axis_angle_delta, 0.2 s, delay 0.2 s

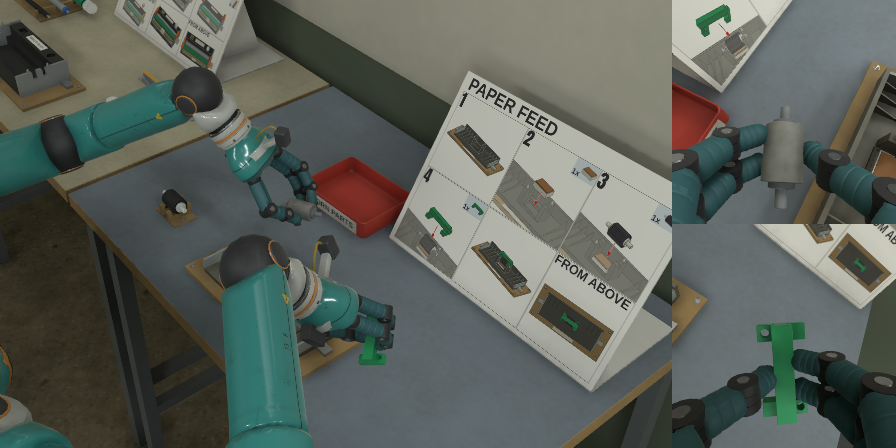R 559 -275 153, 64 -4 -77, 49 -75 45, 7, tips 0 -12 144, 12 12 145, -12 12 146. L 646 29 115, 42 -47 -78, -84 -53 -13, 21, tips 0 20 145, 12 -19 146, -12 -18 146. Base. Camera 91 -880 957, 44 64 -63, 83 -56 1

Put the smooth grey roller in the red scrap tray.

right position: 0.0 0.0 0.0; gripper: 0.0; thumb: 0.0 2.5 -1.4; index: 0.0 -2.4 -1.2; middle: 0.0 -2.4 -1.2
left position: 5.4 3.0 -0.8; rotation: -0.15 0.02 0.99 17.8; gripper: 0.6; thumb: 0.0 -2.0 -0.9; index: 0.0 1.7 -0.6; middle: 0.0 1.5 -0.6
